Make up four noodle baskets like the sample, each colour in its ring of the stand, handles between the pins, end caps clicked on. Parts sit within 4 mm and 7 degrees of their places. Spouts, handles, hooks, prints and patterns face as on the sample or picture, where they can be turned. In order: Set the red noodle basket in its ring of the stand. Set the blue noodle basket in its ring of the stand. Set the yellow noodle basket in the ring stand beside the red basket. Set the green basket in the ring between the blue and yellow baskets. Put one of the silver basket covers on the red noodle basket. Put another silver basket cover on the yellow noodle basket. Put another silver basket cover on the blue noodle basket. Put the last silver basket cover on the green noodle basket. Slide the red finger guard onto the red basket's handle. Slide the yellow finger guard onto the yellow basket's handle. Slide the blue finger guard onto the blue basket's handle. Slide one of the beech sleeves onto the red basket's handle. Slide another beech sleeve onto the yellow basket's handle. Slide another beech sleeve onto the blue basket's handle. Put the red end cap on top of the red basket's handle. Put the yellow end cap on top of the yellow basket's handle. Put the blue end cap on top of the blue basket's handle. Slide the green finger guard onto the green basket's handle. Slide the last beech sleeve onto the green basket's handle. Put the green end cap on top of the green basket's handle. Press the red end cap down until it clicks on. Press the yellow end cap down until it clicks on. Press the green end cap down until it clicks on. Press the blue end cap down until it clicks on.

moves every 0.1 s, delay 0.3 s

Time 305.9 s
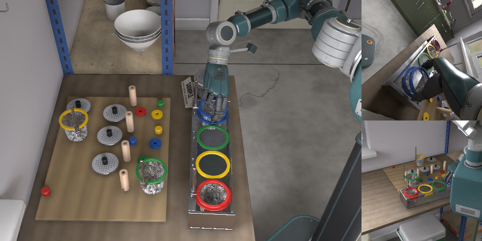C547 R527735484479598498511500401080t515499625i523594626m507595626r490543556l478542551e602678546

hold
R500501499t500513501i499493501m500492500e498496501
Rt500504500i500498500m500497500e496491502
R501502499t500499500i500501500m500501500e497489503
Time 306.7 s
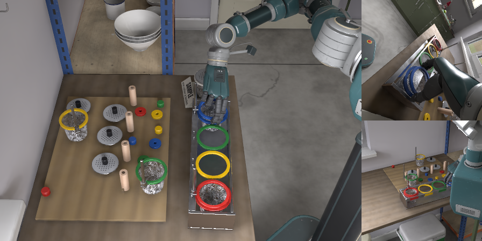C547 R527736484479598498510500401084t514497625i524596626m507596626r490543556l478542551e601674547

R500496499
R501487499i500501500m500502500r500499501l500499501
R500474499t501498500i500502500m500503500r500499502
R498460499500501500500t501497500i500502500r500499505l500499504
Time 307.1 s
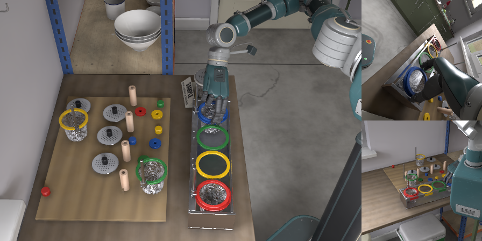C547 R527735484479598498510500400086t514497625i524597626m507598626r490543556l478542551e601673547

R492452499500504499500i500502500r500497505e494493501
R478456497501511498500r500498506l501499506e483493502
R463466495501519498500t500499500r500499505l501500503
R450480494500525497500l500500503
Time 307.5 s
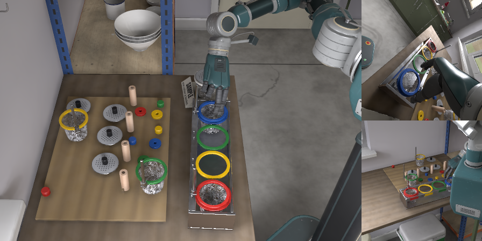C547 R525721484479598498508500400092t515494625i524600626m507601626r490541560l478540554e601670547

R443490493499529497500r500500502l500500502
R440496493499530497500e456489495
R439497493499531497500e453490491
R439497494499531497500l501499501e454491489
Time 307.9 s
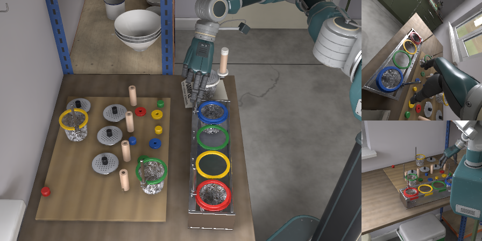C547 R511711483483598503482500402093t515493625i524600626m507601626r490540565l478540558e592667548

R440497494499531498500e453491485
R441497495499531498500
R440496495498531498500
R440497495498531498500
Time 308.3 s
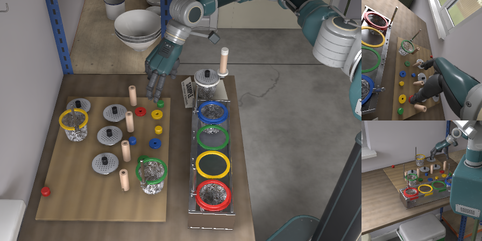C547 R483710481491599507439500421093t515493624i524600626m507601626r490540566l479539560e568662543

R440497495498531499500
R441497495498531500500
R441497496497531500500
R441496497497531500500
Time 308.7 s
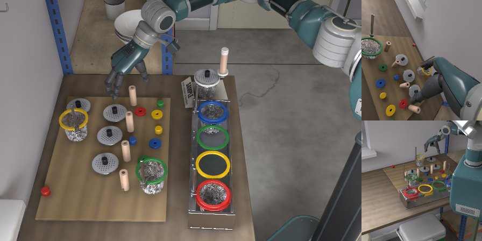C547 R462709479497600507414501449093t515493624i524600626m507601626r490540566l479539560e555659537

R442496497498531500500
R447497497498528500500
R455498497498525501500
R469498499499517501500
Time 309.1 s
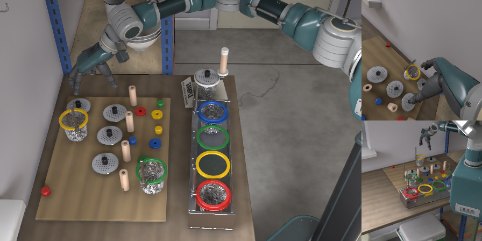C547 R435707477501600502400501494093t515493624i524600626m507601626r490540566l479539560e533657518

R483498500500510501500
R494498502501505501500
hold
hold
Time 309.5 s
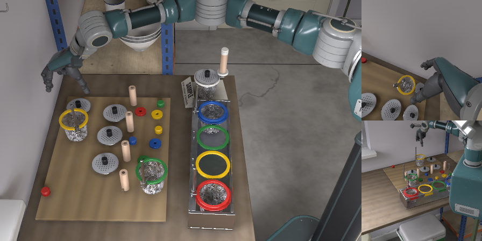C547 R421707476501600499402501519093t515493624i524600626m507601626r490540566l479539560e523657504

hold
hold
hold
hold
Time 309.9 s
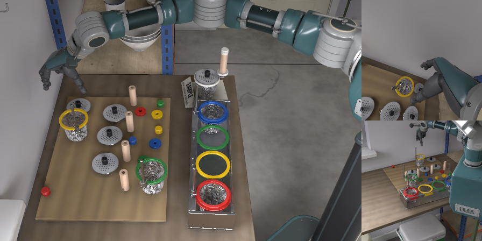C547 R420707477500600500402500521093t515493624i524600626m507601626r490540566l479539560e522657503

R503498501
hold
hold
hold
